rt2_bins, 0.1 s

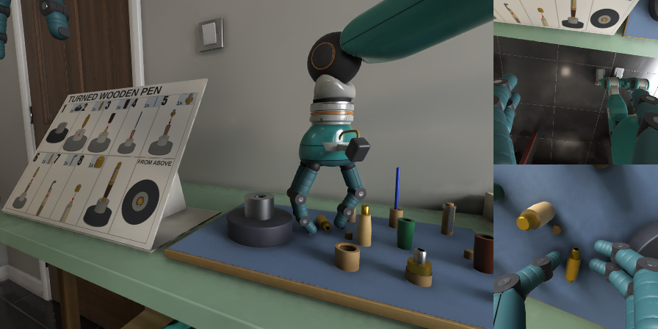R 557 53 812, 4 1 -100, -53 84 -1, 33, tips 0 -24 146, 12 29 147, -12 23 146. L 351 390 1057, 0 0 -100, 0 -100 0, 126, tips 0 75 145, 12 -74 147, -12 -74 147. Head 22 7. Camera 177 34 941, 92 37 -12, 37 -93 0

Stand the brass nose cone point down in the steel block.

0 128 128 128 127 129 136 193 128 128 128 128 127 127 128 128 128 128 128 128 128 128 128 0 128 128 128 128 128 128 128 128 128 128 128
